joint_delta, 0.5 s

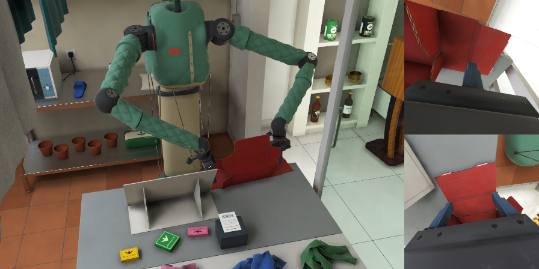R joints 81 22 -120 100 78 -44 -15, 654 54 823, -3 25 -97, -99 -11 0, 90. L joints 36 69 -67 112 51 -63 54, 624 446 828, 20 2 -98, -11 99 0, 0. Torso joints 845. Base. Camera 2221 -292 2138, -82 16 -55, 20 98 -2

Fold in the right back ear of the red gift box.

R501501485532276485663460 L500493500490500504496539 B500500500
